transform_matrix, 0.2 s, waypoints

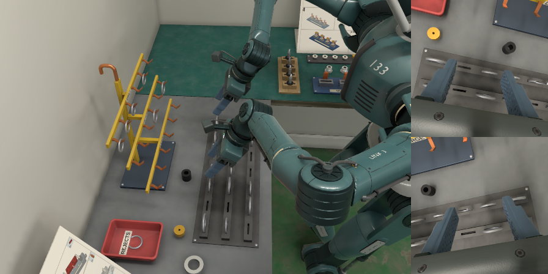R 483 -113 180, 50 -2 -87, -7 -100 -1, 60. L 498 122 180, 51 -4 -86, -7 -100 0, 60. Base. Camera 459 794 969, 5 -70 -72, -100 -4 -4
right matrix: 0.863 -0.074 0.500 0.483 -0.071 -0.997 -0.024 -0.113 0.501 -0.014 -0.866 0.180; gripper: 0.060
left matrix: 0.859 -0.070 0.508 0.498 -0.059 -0.998 -0.037 0.122 0.509 0.002 -0.861 0.180; gripper: 0.060
base: 0.000 0.000 0.000

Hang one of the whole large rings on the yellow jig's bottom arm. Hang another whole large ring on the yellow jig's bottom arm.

right matrix: 0.865 -0.075 0.496 0.437 -0.072 -0.997 -0.026 -0.112 0.496 -0.013 -0.868 0.146
left matrix: 0.861 -0.070 0.503 0.453 -0.060 -0.998 -0.036 0.134 0.504 0.001 -0.863 0.145
